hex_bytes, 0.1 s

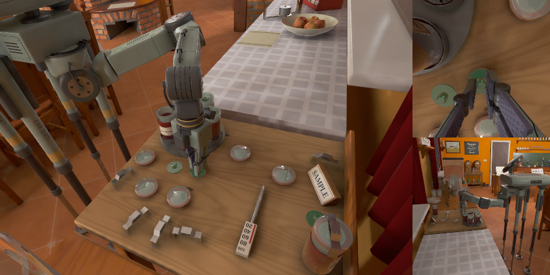R -59 472 432, 0 100 0, 79 0 -61, 14. Base. Camera 504, -5 66 75, 100 7 0

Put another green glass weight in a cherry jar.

8018027D2800800800EC6800800800
